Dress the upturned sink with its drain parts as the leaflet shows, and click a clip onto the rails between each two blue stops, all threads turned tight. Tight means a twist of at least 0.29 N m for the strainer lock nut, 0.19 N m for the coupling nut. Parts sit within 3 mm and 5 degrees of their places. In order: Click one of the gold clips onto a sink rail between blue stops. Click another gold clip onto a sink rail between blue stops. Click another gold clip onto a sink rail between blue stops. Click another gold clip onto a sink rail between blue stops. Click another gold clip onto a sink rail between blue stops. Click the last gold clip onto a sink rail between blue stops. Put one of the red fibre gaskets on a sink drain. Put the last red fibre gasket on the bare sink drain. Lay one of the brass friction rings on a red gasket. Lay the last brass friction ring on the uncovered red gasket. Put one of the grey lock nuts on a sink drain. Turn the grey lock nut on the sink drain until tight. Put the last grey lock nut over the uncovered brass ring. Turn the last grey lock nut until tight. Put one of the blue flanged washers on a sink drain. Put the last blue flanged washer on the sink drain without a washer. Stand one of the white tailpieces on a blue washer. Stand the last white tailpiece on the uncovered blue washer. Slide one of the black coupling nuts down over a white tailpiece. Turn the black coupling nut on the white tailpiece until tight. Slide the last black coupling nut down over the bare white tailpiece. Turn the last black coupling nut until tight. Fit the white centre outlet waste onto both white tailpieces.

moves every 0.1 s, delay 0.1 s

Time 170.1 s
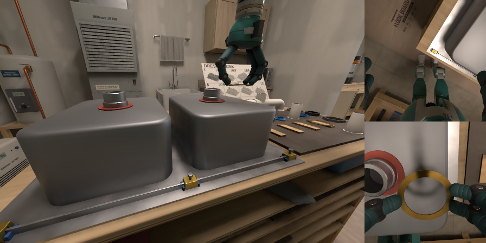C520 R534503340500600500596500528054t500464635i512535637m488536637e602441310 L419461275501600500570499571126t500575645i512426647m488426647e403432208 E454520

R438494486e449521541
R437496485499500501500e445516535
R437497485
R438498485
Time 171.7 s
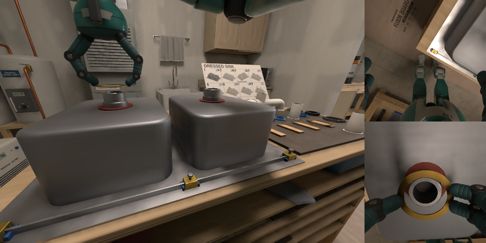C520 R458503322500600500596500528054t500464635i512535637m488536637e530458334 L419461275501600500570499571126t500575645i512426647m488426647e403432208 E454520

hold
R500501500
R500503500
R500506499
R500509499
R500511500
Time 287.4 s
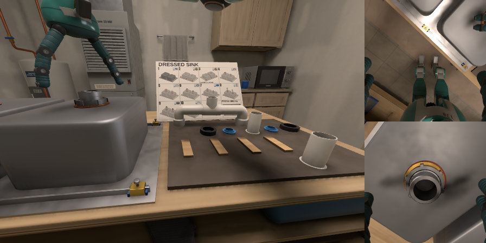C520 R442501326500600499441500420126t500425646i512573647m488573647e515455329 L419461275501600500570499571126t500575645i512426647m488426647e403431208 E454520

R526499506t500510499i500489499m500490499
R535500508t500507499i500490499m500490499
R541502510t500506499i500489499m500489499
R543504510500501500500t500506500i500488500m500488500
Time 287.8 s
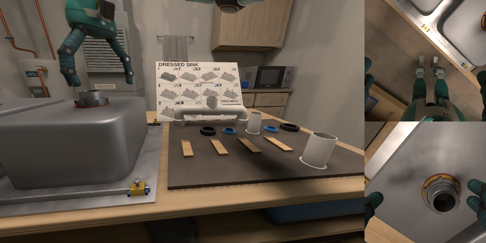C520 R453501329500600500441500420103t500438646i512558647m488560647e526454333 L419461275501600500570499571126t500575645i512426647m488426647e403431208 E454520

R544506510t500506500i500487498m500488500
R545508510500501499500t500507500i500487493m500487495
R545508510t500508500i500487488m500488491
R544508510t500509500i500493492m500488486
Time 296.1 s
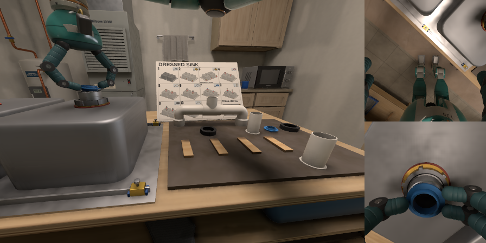C520 R441508327500600500436500423036t500473629i512526630m488526630e515457329 L419461275501600500570499571126t500575645i512426647m488426647e403432208 E454520

R500503500m500498500
Rt500501500i500499500m500499500
Rt500499500i500501500m500501500
Rt500498500i500503500m500503500
Rt500496500i500504500m500504500
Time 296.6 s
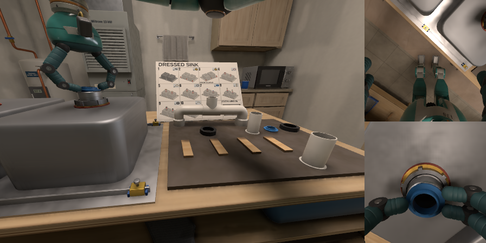C520 R441508327500600500436500423036t500473629i512526630m488526630e515458329 L419461275501600500570499571126t500575645i512426647m488426647e403432208 E454520

Rt500495501i500505500m500505500
Rt500494501
hold
hold
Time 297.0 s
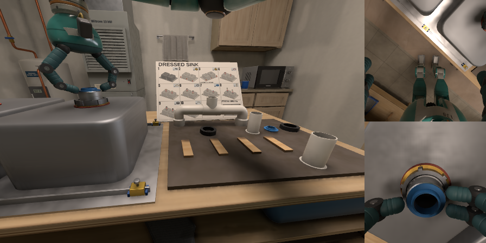C520 R441509327500600500436500423046t500468629i512531630m488531630e515458329 L419461275501600500570499571126t500575645i512426647m488426647e403432208 E454520

hold
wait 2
R500497500
R501492500
R502486500
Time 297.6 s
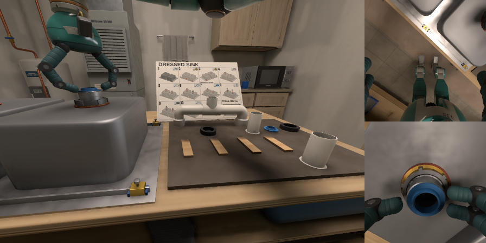C520 R441508327500600500436500423048t500466629i512531630m488532630e515458329 L419461275501600500570499571126t500575645i512426647m488426647e403431208 E454520

R504482500
R512480502
R523482505t500500501i500501501m500501501
R537488508500499500500
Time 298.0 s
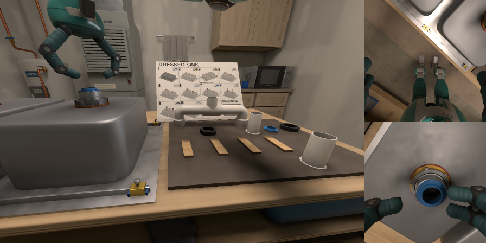C520 R445500327500600500436500423048t500466629i512531630m488532630e518454329 L419461275501600500570499571126t500575645i512426647m488426647e403431208 E454520

R549495510
R558501512500498500500
R562505513
R564508513500498499500
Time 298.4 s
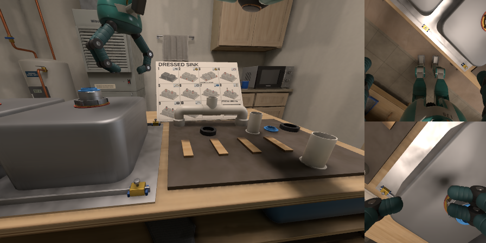C520 R467498332499600501438500422049t500466630i512532631m488532631e538452335 L419461275501600500570499571126t500575645i512426647m488426647e403432208 E454520

R563509513500498499500
R563510513499498499500
R563511513499497499500
R563513513500497499500
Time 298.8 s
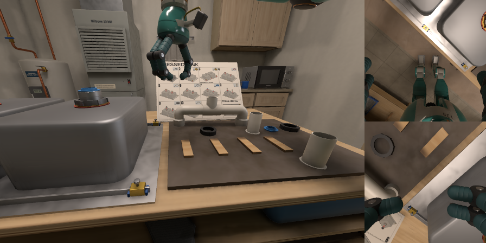C520 R496503337500600500440500420049t500466630i512532631m488532631e566452333 L419461275501600500570499571126t500575645i512426647m488426647e403432208 E454520

R562513512500498500500
R562514513500498500500
R562515513500497499500
R562515513500497499500
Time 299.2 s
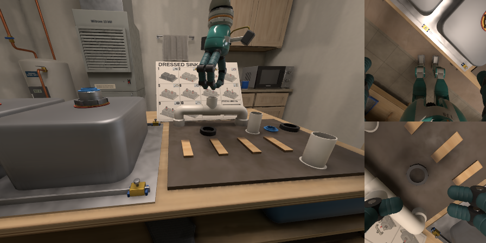C520 R524509342499600500443500418049t500466630i512532631m488532631e592447321 L419461275501600500570499571126t500575645i512426647m488426647e403432208 E454520

R562515513e532485463
R562515513500498500500
R561515513500498500500
R560518512500498499500
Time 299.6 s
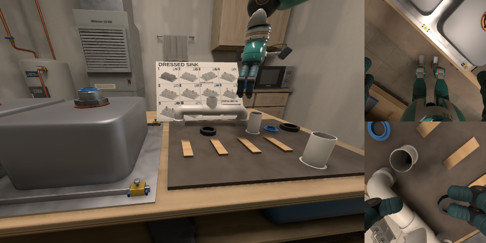C520 R551515348499600500446499416049t500466630i512532631m488532631e607440304 L419461275501600500570499571126t500575645i512426647m488426647e403432208 E454520

R556521512500498499500
R546527510e506500490
R535532508
R523533505
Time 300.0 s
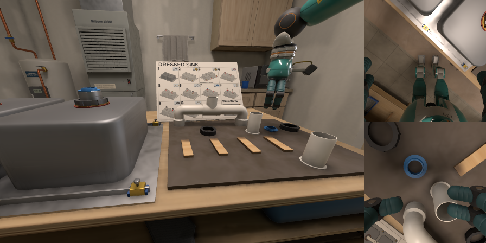C520 R574526352500600499448499415049t500466630i512532631m488532631e611437295 L419461275501600500570499571126t500575645i512426647m488426647e403431208 E454520

R512530502
R505522501
R501514500
R500507500
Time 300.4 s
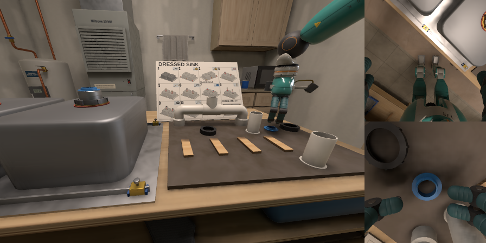C520 R579537353500600500448500415049t500466630i512532631m488532631e610438298 L419460275501600500570499571126t500575645i512426647m488426647e403431208 E454520

hold
hold
R499502499
R499505499
R500510498
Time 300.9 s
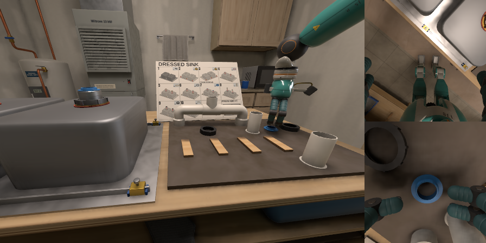C520 R579539353500600500448500415049t500466630i512532631m488532631e610439299 L419460275501600500570499571126t500575645i512426647m488426647e403431208 E454520

R500513498
R500514499
R500513499
R500508500500500501500
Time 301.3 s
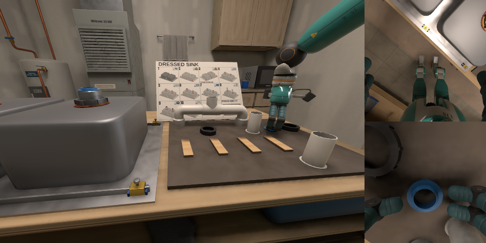C520 R579544352501600500448500415049t500466630i512532631m488532631e608440302 L419460275501600500570499571126t500575645i512426647m488426647e403431208 E454520

R500504500
R500502500
hold
Rt500504500i500496500m500496500
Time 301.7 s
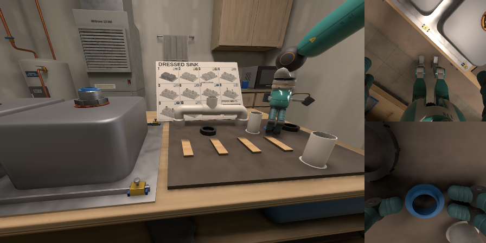C520 R579546352500600500448500415049t500466630i512532631m488532631e608440303 L419460275501600500570499571126t500575645i512426647m488426647e403431208 E454520

Rt500505500i500495500m500495500
hold
Rt500506500i500495500m500495500
Rt500505500i500495500m500495500
Rt500500499i500498500m500498500
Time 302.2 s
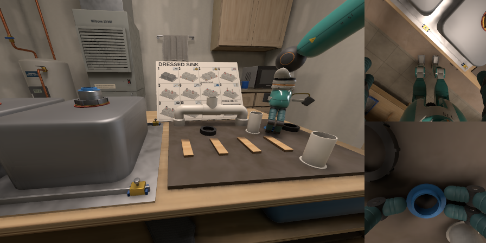C520 R579546352500600500448500415040t500471630i512528631m488528631e608440303 L419460275501600500570499571126t500575645i512426647m488426647e403431208 E454520

Rt500501499m500499499
Rt500503499i500498499m500498499
Rt500504499
hold
Rm500497499
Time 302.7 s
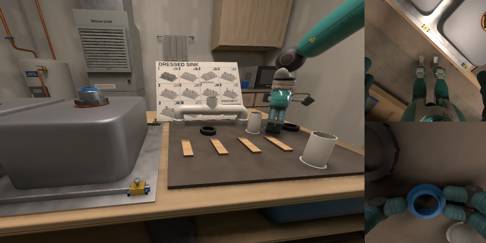C520 R579546352500600500448500415038t500472629i512527630m488527630e608440303 L419460275501600500570499571126t500575645i512426647m488426647e403431208 E454520

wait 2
R500499500
R500497500
R500494500
R500490500
R500482500
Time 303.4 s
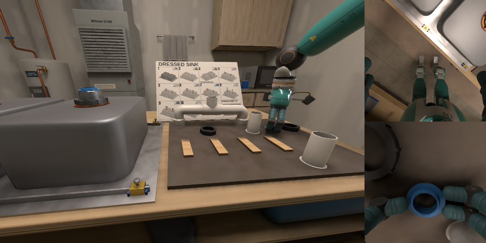C520 R579545352500600500448500415036t500473629i512527630m488526630e608440302 L419460275501600500570499571126t500575645i512426647m488426647e403431208 E454520

R500473500e508496487
R500466500
R501463500500500499500
R501465500
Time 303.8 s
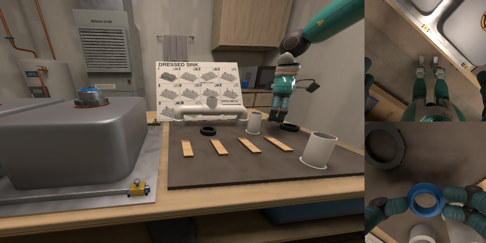C520 R579534352499600500448500415036t500473629i512526630m488526630e611438296 L419460275501600500570499571126t500575645i512426647m488426647e403431208 E454520

R500468500
R500477500
R500485500t500503499i500497499m500498500
R500493501
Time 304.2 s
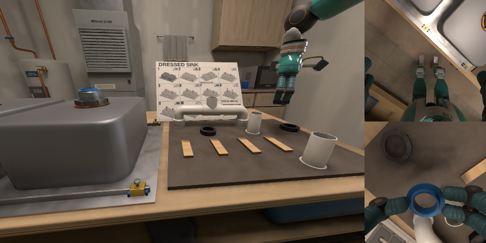C520 R579521352500600500448500415036t500473629i512526630m488526630e613435291 L419461275501600500570499571126t500575645i512426647m488426647e403432208 E454520

hold
hold
hold
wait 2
B501502499
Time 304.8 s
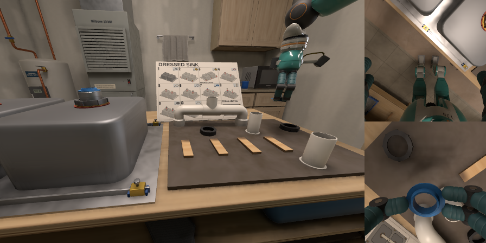C520 R579519352500600500448500415036t500473629i512526630m488526630e613435291 L419461275501600500570499571126t500575645i512426647m488426647e403432208 E454520

B503505498
B506508498
B508512497
B510515495
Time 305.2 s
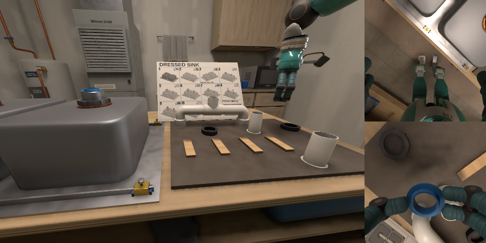C520 R579519352500600500448500415036t500473629i512526630m488526630e613435291 L419461275501600500570499571126t500575645i512426647m488426647e404432208 E454520

B512518494
B515521493
B517524492
B518527491
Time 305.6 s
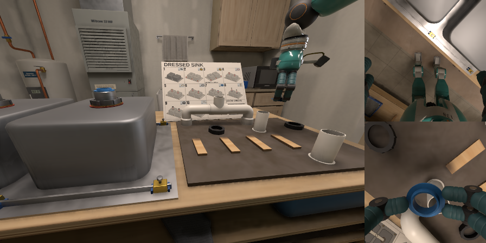C520 R579519352500600500448500415036t500473629i512526630m488526630e614435292 L419461275501600500570499571126t500575645i512426647m488426647e404432208 E454520

B519529491
B521531490
B523533490
B524535489
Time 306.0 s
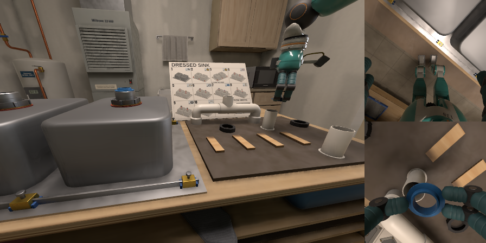C520 R579519352500600500448500415036t500473629i512526630m488526630e614435292 L419461275501600500570499571126t500575645i512426647m488426647e405432208 E454520

B524536488
B525537488
B526537488
R500500500 B526537488
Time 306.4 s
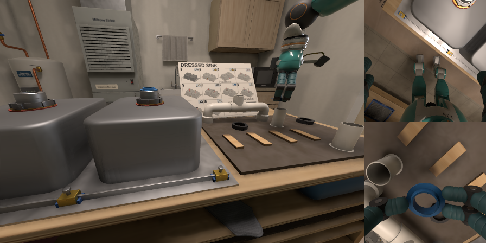C520 R579519352500600500448500415036t500473629i512526630m488526630e615435292 L419461275501600500570499571126t500575645i512426647m488426647e405432208 E454520

B526538488
B526538488
B525537488
B525537488
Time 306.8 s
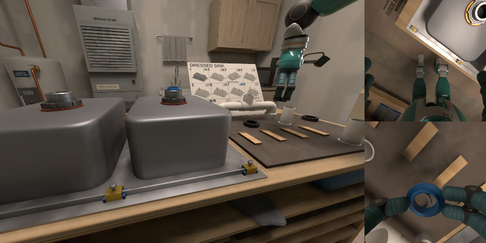C520 R579519352500600500448500415036t500473629i512526630m488526630e615435292 L419461275501600500570499571126t500575645i512426647m488426647e406432208 E454520

B524536488
B523534489
B522532490
B521530490
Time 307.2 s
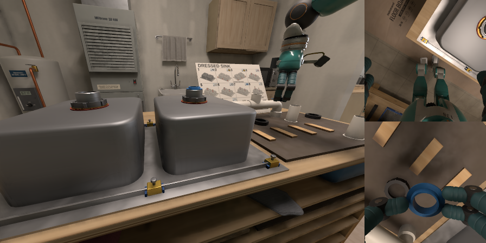C520 R579519352500600500448500415036t500473629i512526630m488526630e615435292 L419461275501600500570499571126t500575645i512426647m488426647e405432208 E454520

B519528491
B517525492
B516523493
B514520493
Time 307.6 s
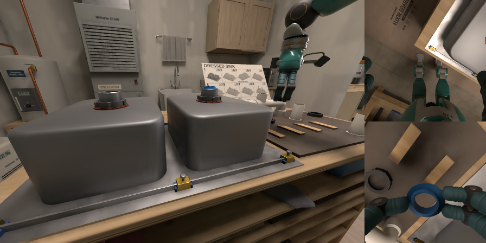C520 R579519352500600500448500415036t500473629i512526630m488526630e614435291 L419461275501600500570499571126t500575645i512426647m488426647e405432208 E454520

B511517494
B509514496
B507511497
B505507498
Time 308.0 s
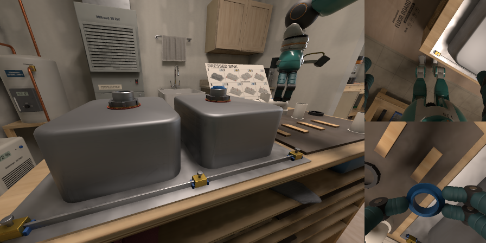C520 R579519352500600500448500415036t500473629i512526630m488526630e614435291 L419461275501600500570499571126t500575645i512426647m488426647e404432208 E454520

B503503499
hold
hold
hold
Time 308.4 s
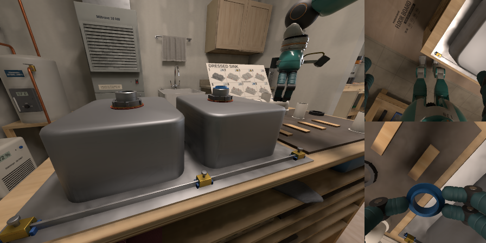C520 R579519352500600500448500415036t500473629i512526630m488526630e613435291 L419461275501600500570499571126t500575645i512426647m488426647e403432208 E454520

hold
hold
hold
hold
R495498499
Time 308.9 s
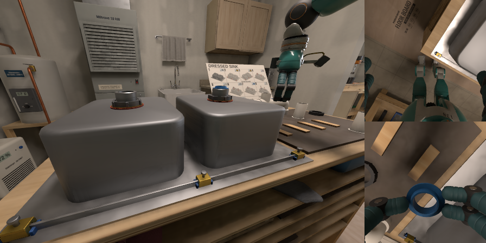C520 R579519352500600500448500415036t500473629i512526630m488526630e613435291 L419461275501600500570499571126t500575645i512426647m488426647e403432208 E454520

R488494497
R477490494
R467487492
R457483490
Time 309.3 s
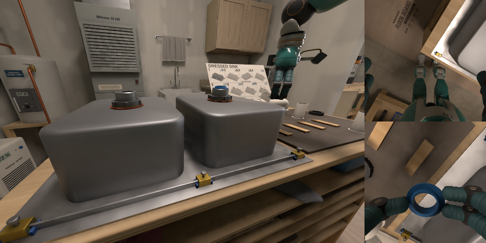C520 R574516351500600500448500415036t500473629i512526630m488526630e612435292 L419461275501600500570499571126t500575645i512426647m488426647e403432208 E454520

R449480488
R445479487
R444479486t500503499i500498500m500497499
R443480486
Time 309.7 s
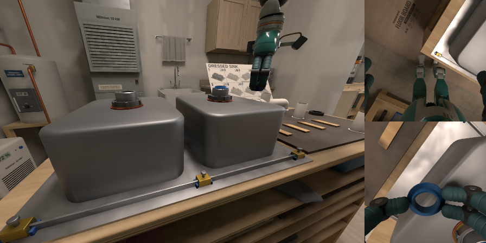C520 R552508346500600500448500415035t500474629i512525630m488526630e608436299 L419461275501600500570499571126t500575645i512426647m488426647e403432208 E454520

R442483487
R441486487
R441488486
R441490486e452517536
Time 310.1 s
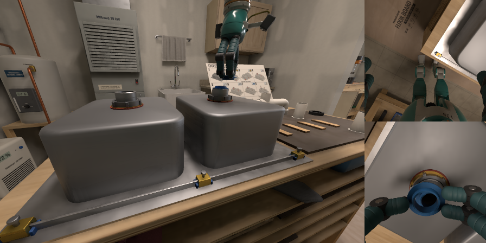C520 R526500340501600500448500415035t500474629i512525630m488525630e596444316 L419461275501600500570499571126t500575645i512426647m488426647e403432208 E454520

R440491486
R440492486500500501500
R440494486
R439495486
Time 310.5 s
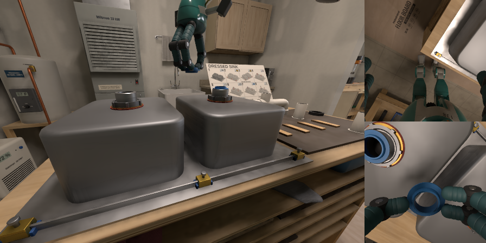C520 R500496334500600500448500415035t500474629i512525630m488525630e573451331 L419461275501600500570499571126t500575645i512426647m488426647e403432208 E454520

R440497486
R444501487
R450505488
R461507490
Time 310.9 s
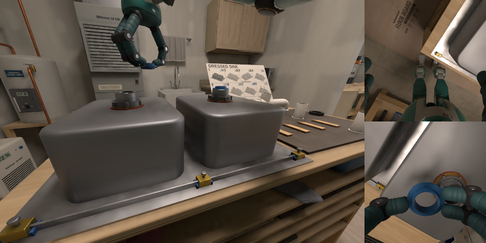C520 R474495329501600500448500415035t500474629i512525630m488525630e545454335 L419461275501600500570499571126t500575645i512426647m488426647e403432208 E454520

R472508493
R484509496
R493508499
hold
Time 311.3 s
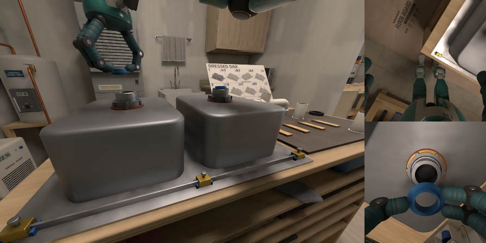C520 R460498326501600500448500415035t500474629i512525630m488525630e532457334 L419461275501600500570499571126t500575645i512426647m488426647e403432208 E454520

R500501500
hold
hold
R502503499
R505506498
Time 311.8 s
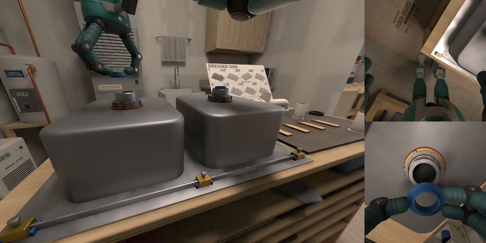C520 R460499325500600500448500415035t500474629i512525630m488525630e532457334 L419461275501600500570499571126t500575645i512426647m488426647e403432208 E454520

R508509496
R509512495
R508513495
R505512497
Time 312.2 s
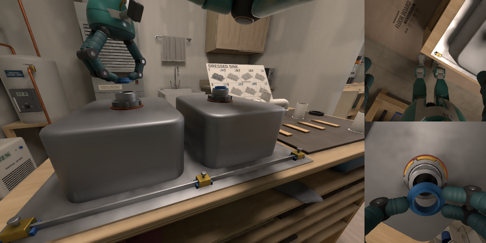C520 R463503324500600500448500415035t500474629i512525630m488525630e535459335 L419461275501600500570499571126t500575645i512426647m488426647e403432208 E454520

R502509499
R501507500
R500505500
R500503500m500498500
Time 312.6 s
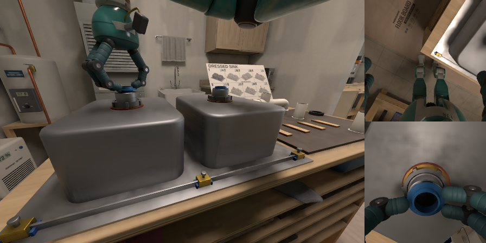C520 R464508323500600500448500415035t500474629i512525630m488525630e537461336 L419461275501600500570499571126t500575645i512426647m488426647e403432208 E454520

Rt500501500i500499500m500499500
Rt500499500i500501500m500501500
Rt500497500i500502500m500502500
Rt500496500i500504500m500504500
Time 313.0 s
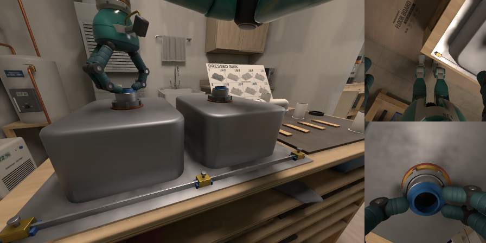C520 R464508323500600500448500415035t500473629i512525630m488525630e537461336 L419461275501600500570499571126t500575645i512426647m488426647e403432208 E454520

Rt500495500i500505500m500505500
Rt500496500i500505500m500505500
Rt500497500
hold
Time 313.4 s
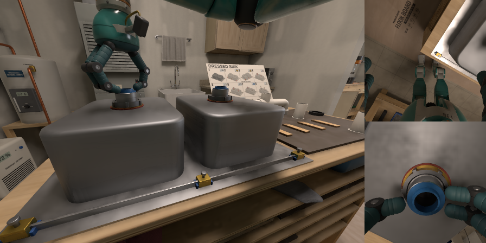C520 R464508323500600500448500415044t500469629i512530630m488530630e537461336 L419461275501600500570499571126t500575645i512426647m488426647e403432208 E454520

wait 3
R500497500
R500493500
R500489500
R500487500
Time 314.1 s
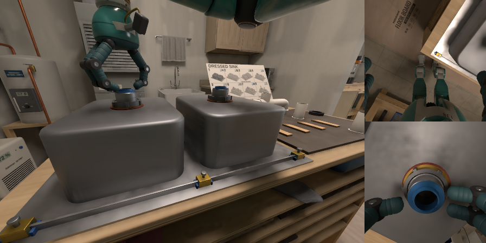C520 R464507323500600500448500415047t500467629i512532630m488532630e537460335 L419461275501600500570499571126t500575645i512426647m488426647e403432208 E454520

R500488500
R500491500
hold
hold
